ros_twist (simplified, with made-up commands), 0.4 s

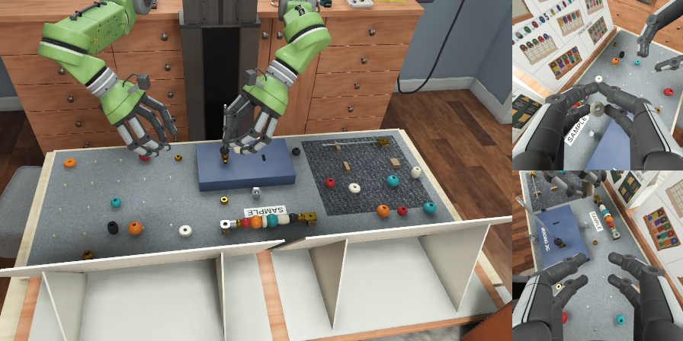R 590 -190 184, 22 61 -76, 94 -34 0, 30, tips 18 -23 147, 18 23 147, -18 23 147, -18 -23 147. L 636 -42 208, 38 -60 -71, -85 -53 -1, 0, tips 18 7 146, 18 -6 146, -18 -17 146, -18 17 146. Base. Camera 1249 -132 757, -69 16 -71, 16 99 6

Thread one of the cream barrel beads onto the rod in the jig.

right_twist: {linear: {x: 0.000, y: 0.000, z: 0.000}, angular: {x: 0.00, y: 0.00, z: 0.00}}
right_gripper: {position: 0.030}
right_thumb: {thumb_x: 0.000, thumb_y: 0.000, thumb_z: 0.000}
right_index: {index_x: 0.000, index_y: 0.000, index_z: 0.000}
right_middle: {middle_x: 0.000, middle_y: 0.000, middle_z: 0.000}
right_ring: {ring_x: 0.000, ring_y: 0.000, ring_z: 0.000}
left_twist: {linear: {x: -0.124, y: -0.036, z: 0.104}, angular: {x: 0.00, y: 0.00, z: -0.68}}
left_gripper: {position: 0.000}
left_thumb: {thumb_x: 0.000, thumb_y: 0.000, thumb_z: 0.000}
left_index: {index_x: 0.000, index_y: 0.000, index_z: 0.000}
left_middle: {middle_x: 0.000, middle_y: 0.000, middle_z: 0.000}
left_ring: {ring_x: 0.000, ring_y: 0.000, ring_z: 0.000}
cmd_vel: {linear: {x: 0.000, y: 0.000}, angular: {z: 0.000}}
